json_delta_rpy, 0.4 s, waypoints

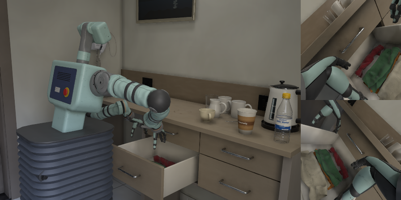R 352 -295 731, 6 5 -100, 94 32 7, 81, tips 13 -11 103, 18 89 104, 4 90 105. L 403 -78 720, 2 -6 -100, -98 18 -3, 81, tips 13 10 103, 18 -89 104, 3 -90 105. Base. Camera -674 -1306 1259, 67 71 -20, 73 -69 2

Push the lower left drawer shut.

{"right": {"position": {"x": -59.9, "y": -25.5, "z": 1.2}, "rotation": {"roll": -0.7, "pitch": -2.1, "yaw": 6.7}, "thumb": {"thumb_x": 0.1, "thumb_y": 0.0, "thumb_z": -0.3}, "index": {"index_x": -0.1, "index_y": -0.1, "index_z": 0.0}, "middle": {"middle_x": 0.3, "middle_y": -0.2, "middle_z": -0.1}}, "left": {"position": {"x": -14.2, "y": 29.7, "z": 16.5}, "rotation": {"roll": 0.0, "pitch": 0.1, "yaw": 0.4}, "thumb": {"thumb_x": 0.1, "thumb_y": 0.7, "thumb_z": -0.3}, "index": {"index_x": -0.1, "index_y": 0.0, "index_z": 0.2}, "middle": {"middle_x": 0.1, "middle_y": -0.2, "middle_z": 0.0}}, "base": {"forward": 0.1, "left": -0.1, "turn_left": 0.0}}
